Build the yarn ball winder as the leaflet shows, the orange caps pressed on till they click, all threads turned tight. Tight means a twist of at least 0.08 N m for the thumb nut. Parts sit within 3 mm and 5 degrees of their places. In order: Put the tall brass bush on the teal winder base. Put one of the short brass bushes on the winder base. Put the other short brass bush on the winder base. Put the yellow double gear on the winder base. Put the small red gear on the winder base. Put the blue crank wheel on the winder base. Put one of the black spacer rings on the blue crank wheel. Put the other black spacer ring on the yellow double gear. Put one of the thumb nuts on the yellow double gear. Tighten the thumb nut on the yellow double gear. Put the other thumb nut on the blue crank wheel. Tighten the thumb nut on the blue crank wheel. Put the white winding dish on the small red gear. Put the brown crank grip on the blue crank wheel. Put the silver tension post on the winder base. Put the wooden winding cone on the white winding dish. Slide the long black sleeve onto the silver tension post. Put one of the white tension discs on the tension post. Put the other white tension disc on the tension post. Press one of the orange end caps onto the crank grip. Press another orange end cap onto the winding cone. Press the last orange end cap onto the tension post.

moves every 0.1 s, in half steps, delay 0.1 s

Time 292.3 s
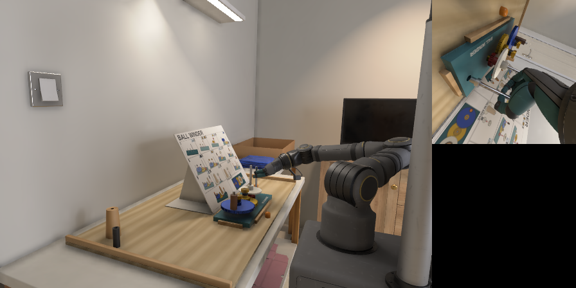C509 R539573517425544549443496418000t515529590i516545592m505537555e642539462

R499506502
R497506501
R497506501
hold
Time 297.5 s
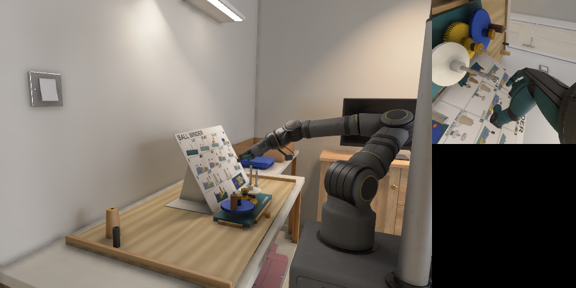C509 R523557505440561552432496427030t513510591i513569592m505536562e635519458

R395544467486518485500
R423542477491512489500
R458538486496506494500
R487528496
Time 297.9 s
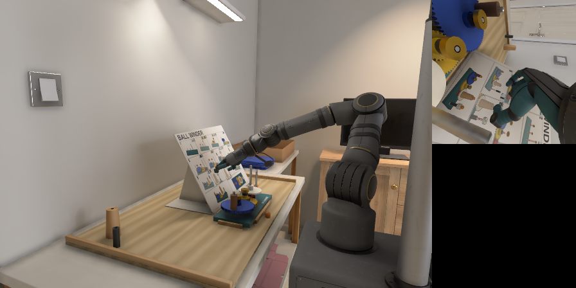C509 R506566499452570552425497434030t513510591i513569592m505536562e617507465

hold
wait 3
R497500501
Rt500499501i500501501m500500501
Rt501496506i501505507m499501510
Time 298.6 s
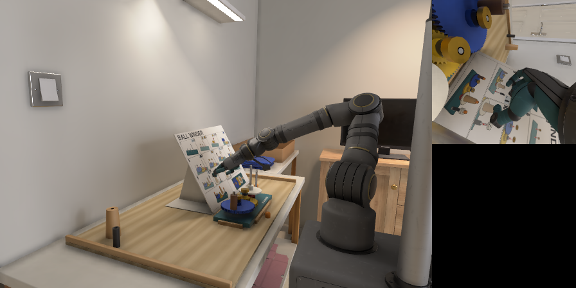C509 R506568499452571552424497435030t513510591i513569592m505536562e615507466

Rt502490511i502512512m499508527
Rt501485511i504515511m499532539
Rt500484507i506512506m501550532
Rt501489502i505506501m501540516
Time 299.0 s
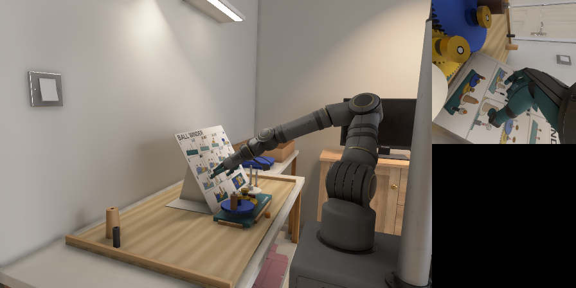C509 R505568499452571552424497435050t514500601i515583603m504544589e615507466

Rt499495500i503502500m501526503
Rm500511500
hold
hold
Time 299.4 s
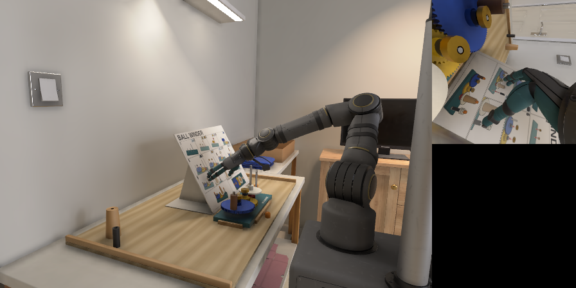C509 R505568499452571552424497435080t513489603i520589604m505588606e615507466

R495496490t500505501i500495501m500494499
R489490475t500511501i500489501m500488499
R479482451t500512501i500487501
R468474430t500513500i500489500m500488500
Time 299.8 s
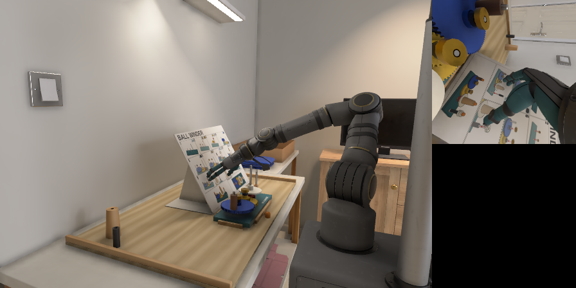C509 R505567497452571552424497435076t513494604i520583606m505584605e614506466

R448472409t499506500i500498500m500497500
R428476400496502499500t500505500i500499500m500496500
R408488404482512492500t500503500
R398496415469524485500t500504500i500497500m500495500
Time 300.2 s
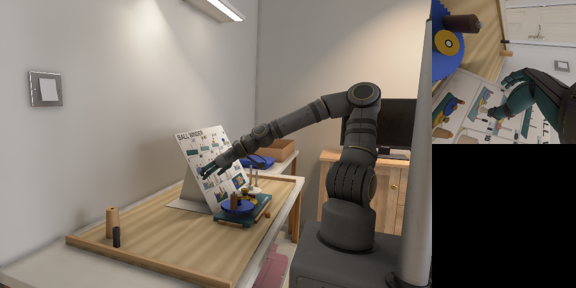C509 R496563482453571552424497435057t513505605i520575606m505575605e607499459

R403500432467526485500e374458428
R417500445472522489500i500497500e397478442
R426500456477518492500i500497500e417494464
R427500459479516493500t500503500i500500499m500499500e426504482
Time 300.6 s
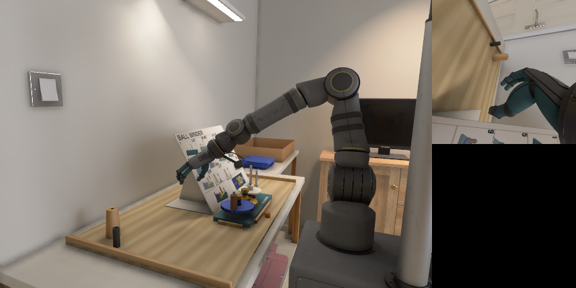C509 R479563467467584544415494448050t513509605i520572606m505570605e585490447

R425504458478516490500t500507500i500499500m500496500e426512494
R424508458478516490500t500501500m500499500e425518502
R415510452475520487500t500498500i500498500e417526504
R399510443471524486500e401540499
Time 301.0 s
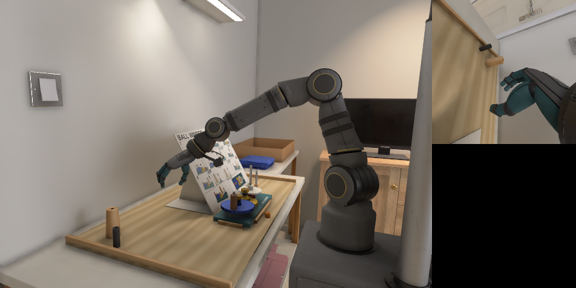C509 R466564459477591534409492458043t513513605i520571606m505568605e571492445

R386512437467526485500e389554492
R381514433465526484500
R386514437467526485500
R397514442468524487500
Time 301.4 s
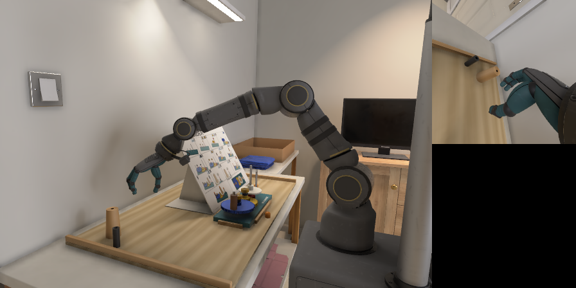C509 R447566447490598518403495475046t513510605i520569605m505569605e552501444

R418512454476520490500
R445510469483514494500
R470506484491508497500
R487502494
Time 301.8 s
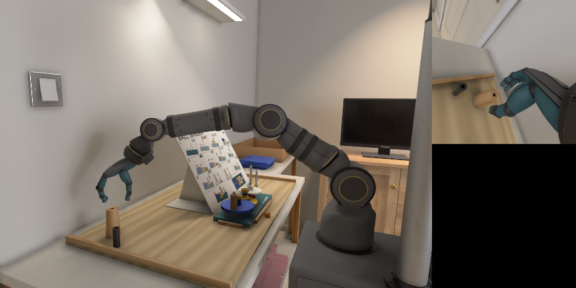C509 R431568437500600502401500488046t513510605i520569605m505569605e535516440

hold
hold
hold
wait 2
R501498504
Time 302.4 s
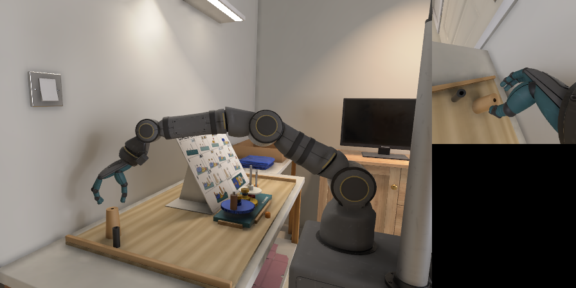C509 R429568436500600501401500490046t513510605i520569605m505569605e533519439

hold
hold
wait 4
R498510506
R497524509
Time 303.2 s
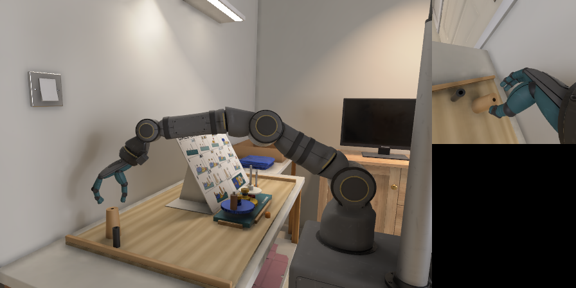C509 R429568437500600501401500490046t513510605i520569605m505569605e533519439

R497542508
R499550504
R499544502
R500530500
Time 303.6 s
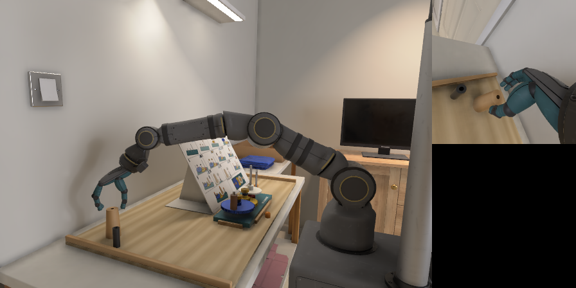C509 R429575438500600501401500490046t513510605i520569605m505569605e532521440

R502514501
R502506501
hold
hold
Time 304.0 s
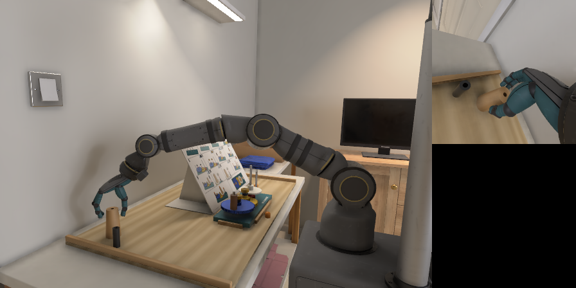C509 R429579438500600501401500490046t513510605i520569605m505569605e532522440

Rt500503500i500497500m500497500
Rt500505500i500495500m500495500
hold
Rt500505500i500495500m500495500
Rt500504500i500495500m500495500
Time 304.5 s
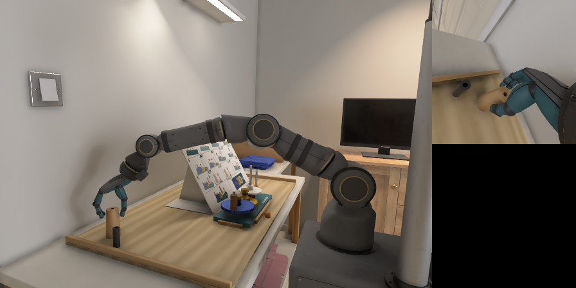C509 R429579438500600501401500490039t513513605i520565605m505565605e532522440

Rt500504500i500495500m500495500
Rt500504500i500495500m500495500
Rt500499500i500495500m500495500
Ri500497500m501500500
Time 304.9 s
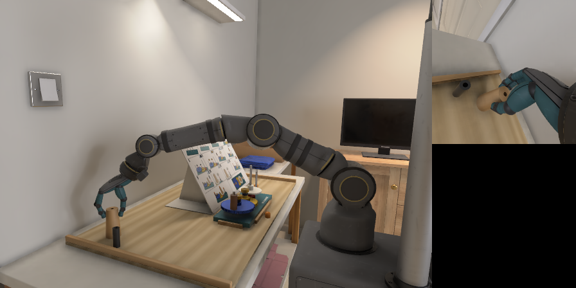C509 R429579438500600501401500490030t513517605i520560605m505560605e532522440

Rt500507498m500498499
Rt501516497i500497499m500496498
Rt501520495i499494498m500493497
Rt501517496i499493498
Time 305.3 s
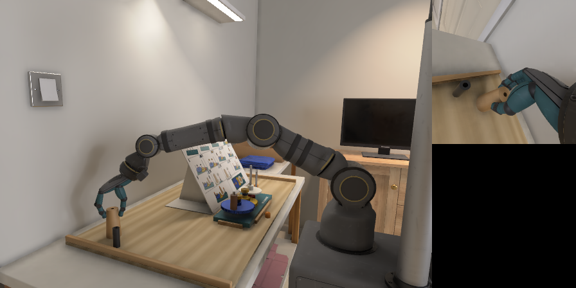C509 R429579438500600501401500490028t513518604i520558606m505559605e532522440

Ri499492498m500491497
hold
hold
R500486500
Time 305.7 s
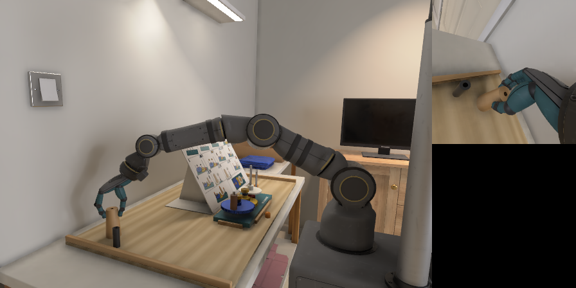C509 R429579438500600501401500490027t513519604i520558605m506559605e532522440

R505474504
R523458514500496500500
R548450527498490499500
R576446542498486499500
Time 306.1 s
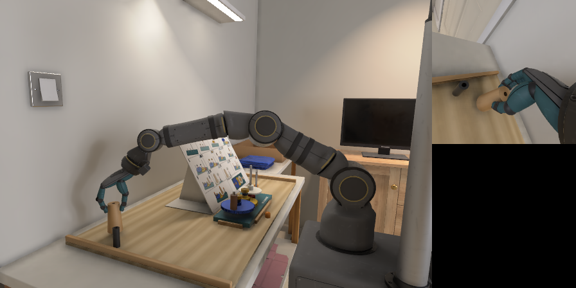C509 R431574439500600501401500488027t513519604i520558605m506559605e534519441

R598450554500482500500
R611452560500480500500
R614454561500478500500
R614452561500478500500
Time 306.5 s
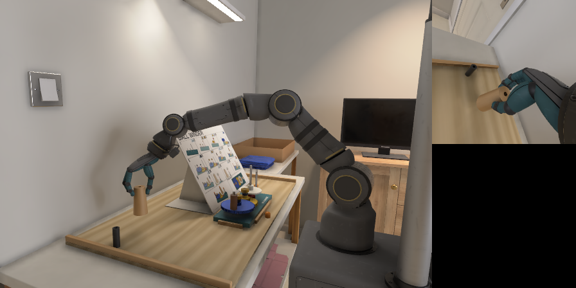C509 R449565448499600500403499477027t513519604i520558605m506559605e548506448

R612454563501478498500
R612454563499478497500
R612456563499478497500
R613458565499478497500
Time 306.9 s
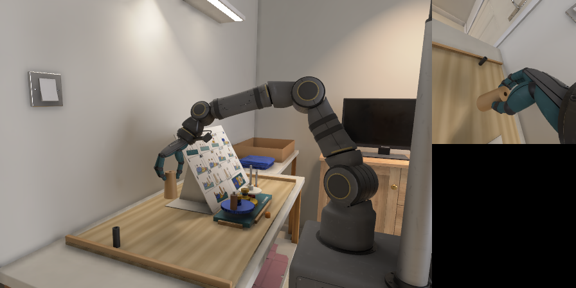C509 R469557460499600500407499464027t513519604i520558605m506559605e565497452

R613458567499478497500
R612460569499478497500
R610460568499478497500
R610462568499478497500
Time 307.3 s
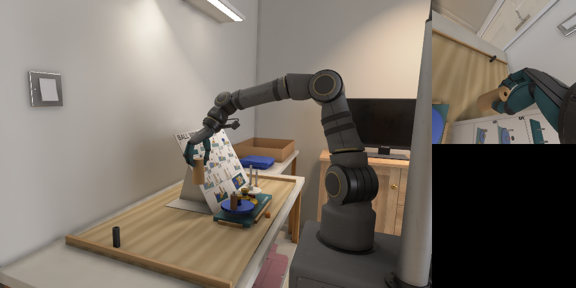C509 R490549472499600500412500452027t513519604i520558605m506559605e577492449

R609462570499478497500
R611462571500478500500
R611462571500478500500
R611462571501478498500
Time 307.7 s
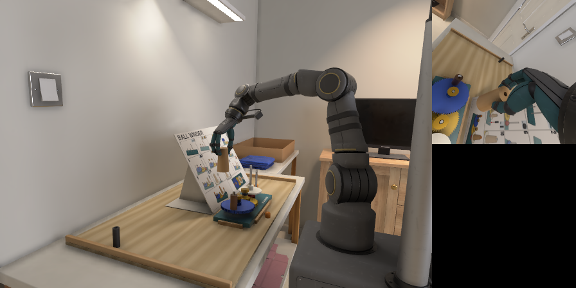C509 R510542485499600500420500440027t513519604i520558605m506559605e583490447

R607464570499480497500e525510534
R597474564499482497500
R583488553499484497500t502516497i499492498
R552506534
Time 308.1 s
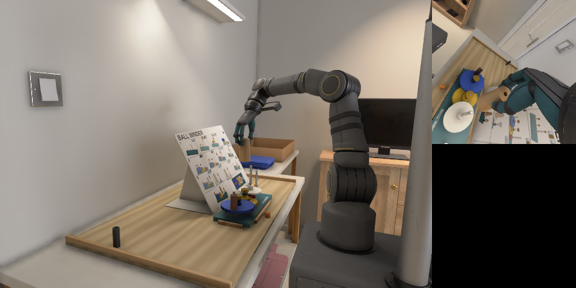C509 R529536497500600500428500431027t513519604i520558605m506559605e587492451

R524518516
R505518504500498500500
hold
hold
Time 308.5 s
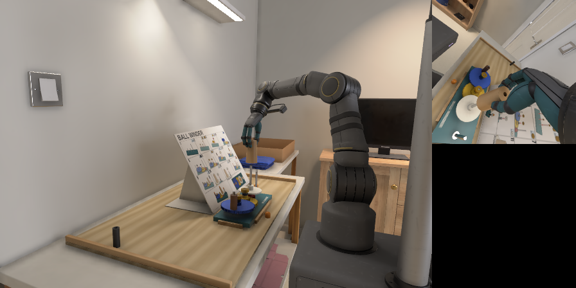C509 R534539500500600500431500428027t514519605i520558605m506558605e588493453

hold
hold
hold
R498500499
hold
hold
R498500499
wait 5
R500504500
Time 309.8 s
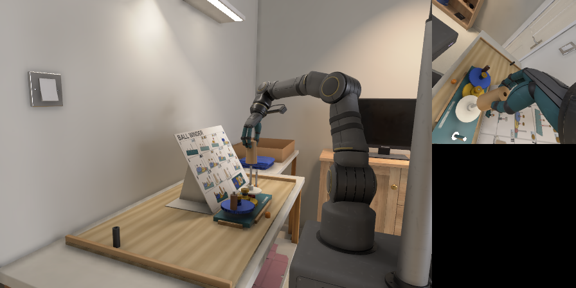C509 R533539500500600500431500428027t514519605i520558605m506558605e588493453

R498508499
R498510499
R497508501
R499506502
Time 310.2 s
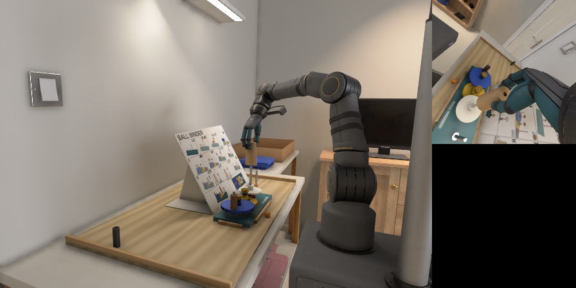C509 R533541500500600500431500428027t514519605i520558605m506558605e588493453

R498504499
R498504499
R496504499
R497504501
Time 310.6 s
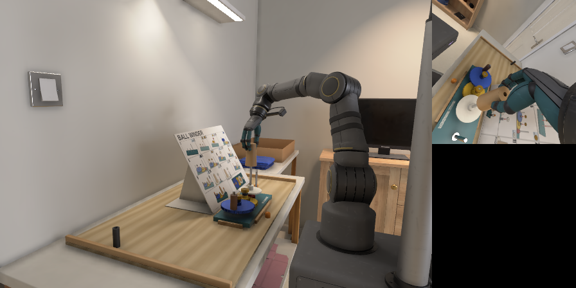C509 R533542499500600500431500428027t514519605i520558605m506558605e588493453

R497504501
R500504500
R502506501
Rt500516496m500492498
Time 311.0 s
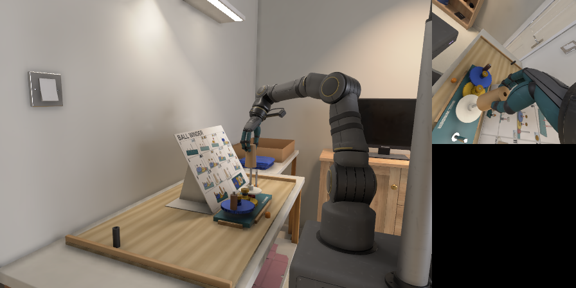C509 R533543499500600500431500428027t514519605i520558605m506558605e588493453

hold
hold
R498506499
R498516499
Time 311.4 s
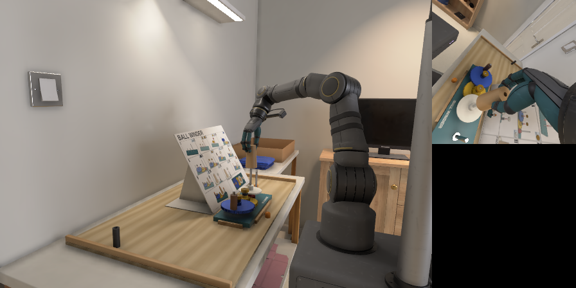C509 R533543500500600500431500428027t513519605i520558605m506559605e588493453

R500526500
R499534502
R499542502
R500550500
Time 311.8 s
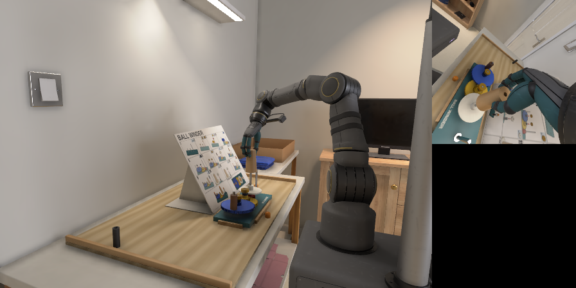C509 R533548500500600500431500428027t513519605i520558605m506559605e589493454

R500554500
R500554500
R500550500
R499546502
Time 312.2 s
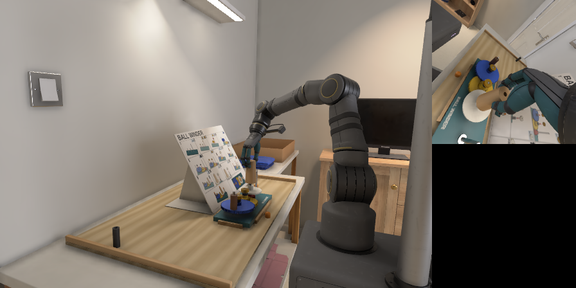C509 R533558500500600500431500428027t513519605i520558605m506559605e589494456

R497534501
R497524501
Rt502516496
hold
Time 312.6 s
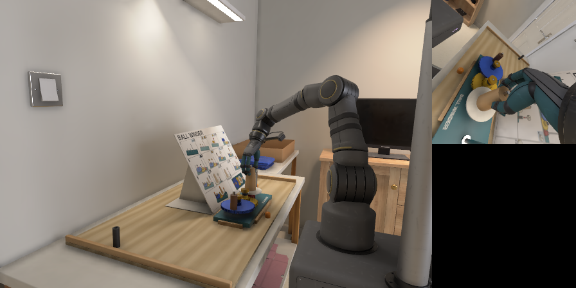C509 R533564500500600500431500428027t513519605i520558605m506559605e589495458

hold
R500500500
Rt501515496m499493498
Rt500507499i499497499m500497499
Rt500499500i500501500m501500500
Rt500499500i500501500m500501500
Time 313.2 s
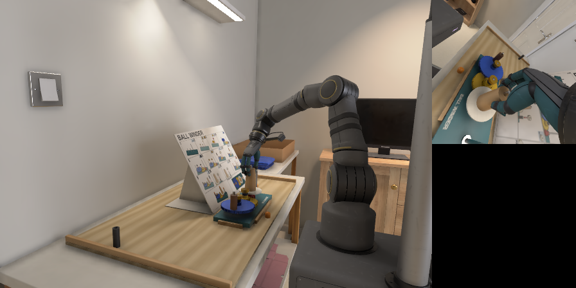C509 R533565500500600500431500428029t514518605i520559605m506559605e589495458

Rt500499500i500502500m500502500
Rt500498500i500502500m500502500
Rt500496500i500504500m500504500
Rt500493500i500508500m500508500
Rt499494500
Rt499497500
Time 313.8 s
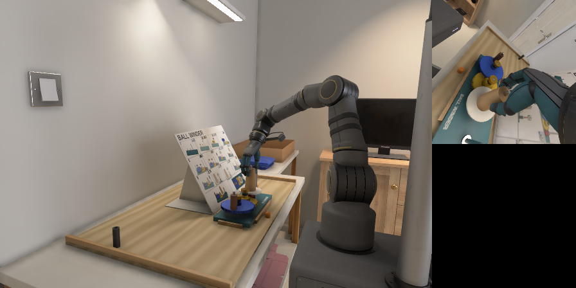C509 R533565499500600500431500428038t514513605i520564605m506564605e589495458

hold
Rm499500500
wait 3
R499492502
R499478502
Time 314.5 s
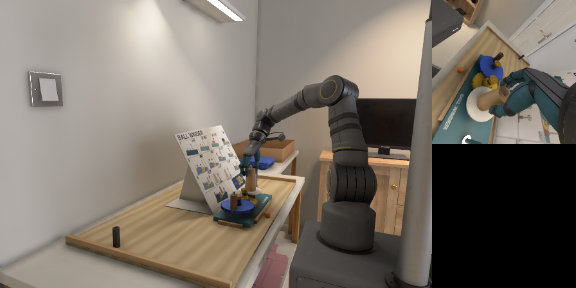C509 R533565499500600500431500428046t513510605i520568605m505569605e589495458

R498454499
R498434499
R478438484
R451458463500502500500
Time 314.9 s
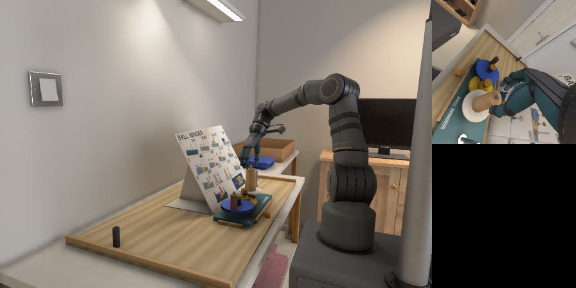C509 R533556499500600500430500428046t513510605i520568605m505568605e589494455

R422486438498504499500
R403506423500506500500
R393520416500506500500
R389524414500506500500
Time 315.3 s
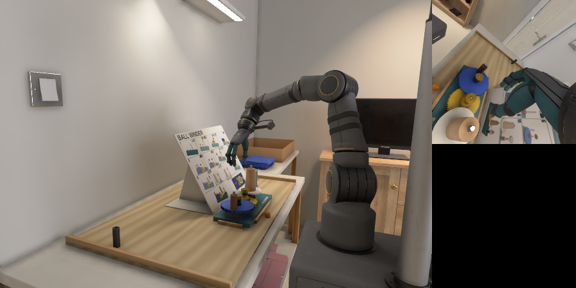C509 R518553488500600500429500430046t513510605i520568605m505568605e585492451

R388524414499506502500
R388524414499506502500e472510514
R390524413499506502500e466514520
R390522413499506502500
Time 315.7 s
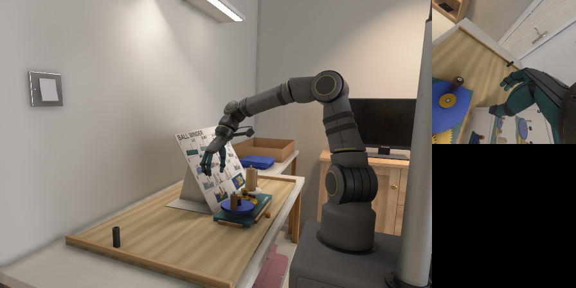C509 R498558471501600500426501433046t513510605i520568605m505568605e580492451

R389522414499506502500
R388524414499506502500
R388524414501506503500
R388524414501506503500
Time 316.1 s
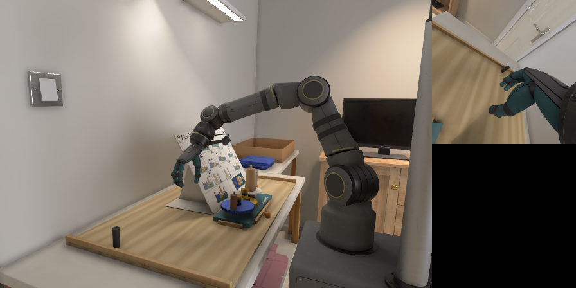C509 R478562455501600500424500435046t513510605i520568605m505568605e570496455

R389524414501506503500
R389524414499506502500
R388524414499508502500
R388524414
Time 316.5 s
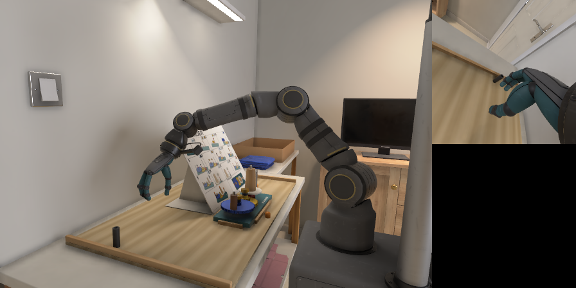C509 R457567439501600500422500438046t513510605i520568605m505568605e555503454

R396526419501506503500
R408526429501506503500
R434528451
R463530473
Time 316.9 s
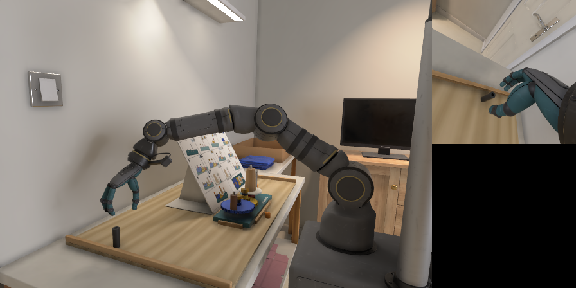C509 R439571424501600500419500441046t513510605i520568605m505568605e538516446

R487526494
hold
hold
hold
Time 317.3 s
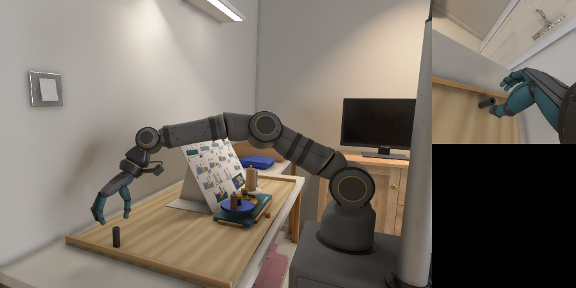C509 R436575422500600500419500441046t513510605i520568605m505568605e533521443

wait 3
R501498503
hold
hold
R502498501
hold
hold
Rt500504500i500496500m500496500
Rt500505500i500495500m500495500
Ri500495500m500495500
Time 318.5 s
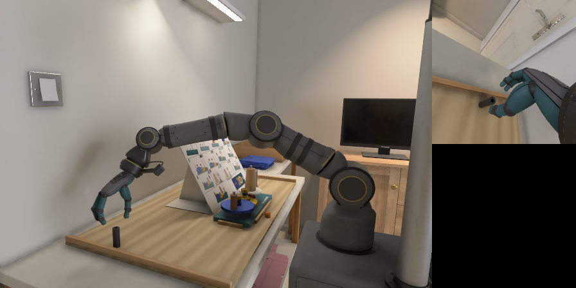C509 R436575422500600500419500441044t513511605i520568605m505568606e534520443

Rt500505500i500496500m500496500
Rt500503499i500499500
Rt500500499
Rt500502499i500499500m500499499
Rt500508499i500496500m500496499
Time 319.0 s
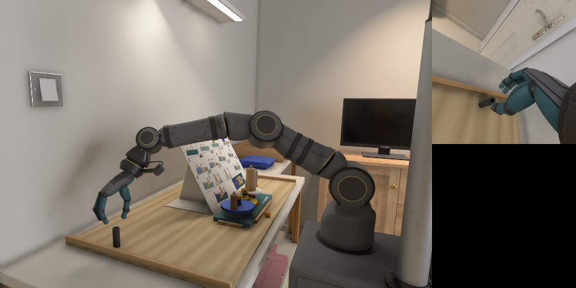C509 R436575422500600500419500441033t513516604i520563605m505562605e534520443

Rt500501500i500498500m500499500
Ri500500501m500501500
Rt500497501i500501500
hold
R501502503
R501514504
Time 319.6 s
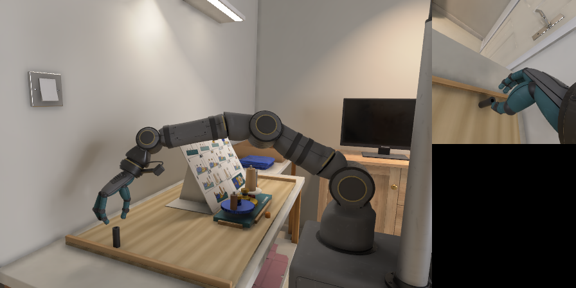C509 R436575422500600500419500441031t513518604i520561605m505561605e534520443

R500528506
R501540504
R501546503
R502538501
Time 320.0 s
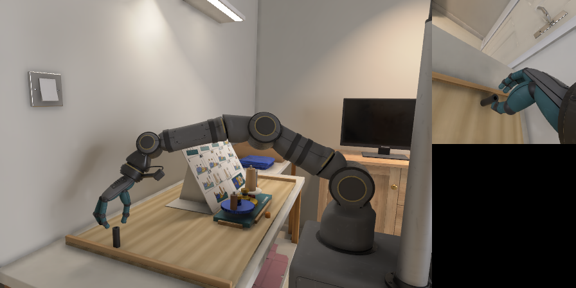C509 R436580423500600500419500441031t513518605i520561605m505562605e533522444

R499526502
hold
hold
hold
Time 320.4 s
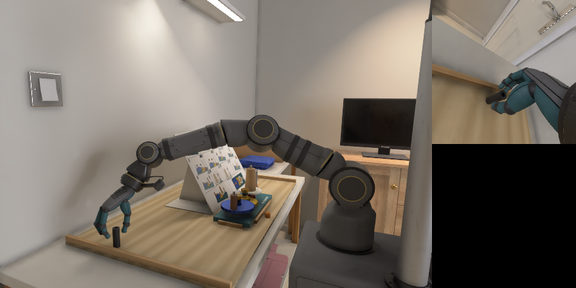C509 R436585423500600500419500441031t513518605i520561605m505562605e532523444

Rt500502500i500499500
Rt500506500i500495500m500496500
hold
Rt500505500i500495500m500496500
Rt500505500i500495500m500496500
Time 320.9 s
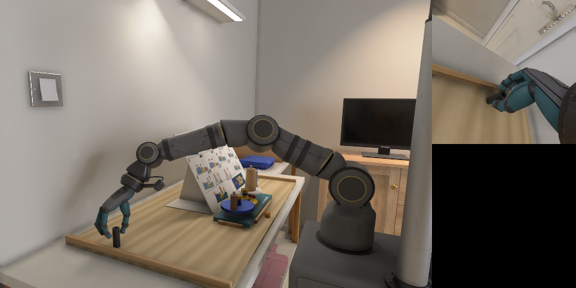C509 R436585423500600500419500441022t513522605i520557605m505558605e532523444

Rt500504500i500495500m500496500
R502500501t500505500i500495500m500496501
Rt500505500i500495500m500496500
Rt500500499i500499500m500495500
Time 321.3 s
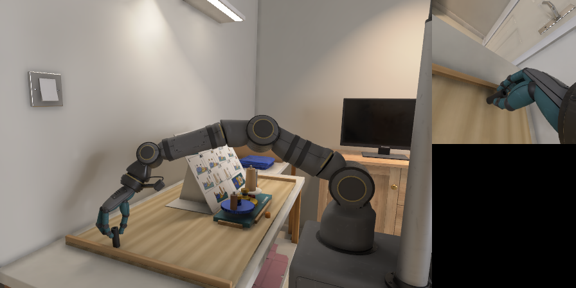C509 R436585422500600500419500441014t513526605i520552606m505554605e532523444

Rm500495500
Rt500505499i499497499m500499500
Rt501511498i499495499m500499499
Rt501514497i499494498m500498498
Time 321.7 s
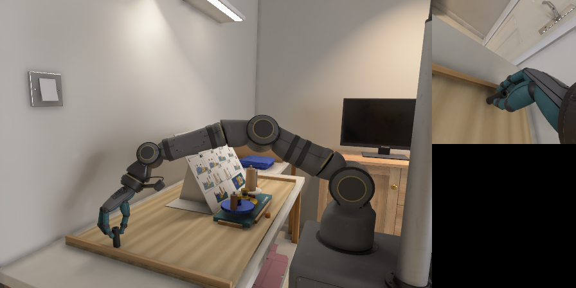C509 R436585422500600500419500441012t513526605i520551606m505551606e532523445

Rm500496498
Ri499493498
Rm500495498
hold
